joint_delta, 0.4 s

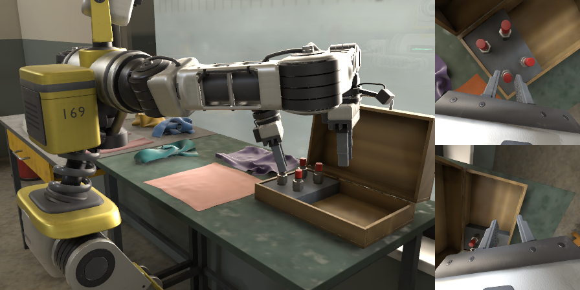R joints 114 76 -109 107 -89 92 -86, 400 -396 928, 3 -8 -100, -90 -44 1, 39. L joints 83 -13 -90 72 72 -75 37, 419 -196 854, 20 -23 -95, -76 -65 0, 32. Torso joints 341. Base. Camera -343 -896 1207, 59 76 -28, 78 -62 -1

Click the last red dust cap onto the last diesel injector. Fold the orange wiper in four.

R489502504502495494502500 L498500492500500508502500 T519 B500500500
